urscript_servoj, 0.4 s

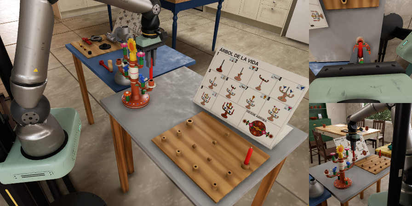R joints -15 15 15 100 -4 66 -91, 462 217 1061, 0 0 -100, -84 -54 1, 13. Torso joints 489. Base. Camera 372 -649 1514, 9 79 -60, 99 -12 -1
servoj([-0.2557, 0.2598, 0.2619, 1.7407, -0.0725, 1.1560, -1.5969])
rq_move(224)
set_torso([0.489])
set_base([0.000, 0.000, 0.0000])

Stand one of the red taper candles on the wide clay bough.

servoj([-0.2555, 0.2639, 0.2623, 1.7477, -0.0742, 1.1453, -1.5988])
rq_move(232)
set_base([0.000, 0.000, -0.0001])
